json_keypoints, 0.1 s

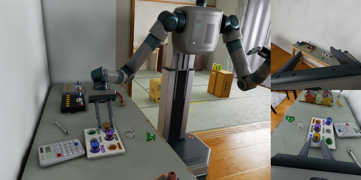R 435 -693 27, 71 0 -71, 0 -100 0, 42. L 568 0 328, 38 -92 -7, -83 -37 43, 128. Camera 1162 -811 443, -90 31 -32, 31 95 4
{"right": {"points": [350.2, -693.2, 112.1, 435.1, -662.3, 27.2, 435.1, -724.5, 27.4]}, "left": {"points": [522.7, 110.8, 336.4, 506.8, -27.5, 359.1, 629.1, 27.4, 296.2]}}

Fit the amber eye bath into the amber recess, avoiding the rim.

{"right": {"points": [350.1, -693.1, 112.5, 434.9, -663.7, 27.6, 434.9, -723.0, 27.7]}, "left": {"points": [522.8, 110.8, 336.1, 506.9, -27.4, 359.0, 629.2, 27.3, 296.3]}}
